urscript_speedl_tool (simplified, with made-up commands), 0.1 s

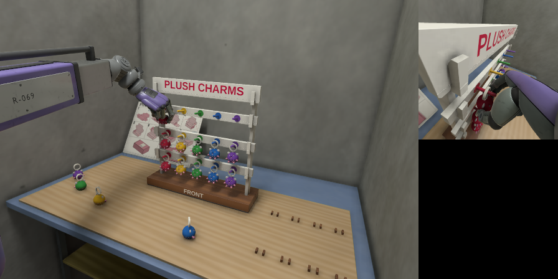R -159 217 927, 13 89 43, 95 0 -30, 31, tips 15 23 122, 24 69 123, 6 68 123, -8 28 65, -17 31 57. Base. Camera 515, 1 30 95, 100 -4 0

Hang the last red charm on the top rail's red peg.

speedl(in_tool([0.004, 0.004, 0.025, 0.00, 0.00, 0.00]), a=5)
rq_move(211)
set_thumb([-0.009, -0.027, 0.010])
set_index([-0.002, 0.015, 0.001])
set_middle([0.006, 0.015, 0.012])
set_ring([0.000, 0.000, 0.000])
set_little([0.000, 0.000, 0.000])
set_base([0.000, 0.000, 0.00])
